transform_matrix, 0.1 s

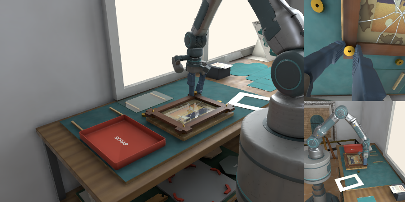R 559 1 71, 0 5 -100, 0 100 5, 23. Base. Camera -416 672 557, 83 -39 -40, -45 -89 -6
matrix: -1.000 0.004 0.000 0.559 0.004 0.999 0.055 0.001 0.000 0.055 -0.999 0.071; gripper: 0.023
base: 0.000 0.000 0.000

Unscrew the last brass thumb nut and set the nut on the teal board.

matrix: -0.872 -0.488 -0.035 0.552 -0.489 0.870 0.053 0.001 0.004 0.064 -0.998 0.072; gripper: 0.016
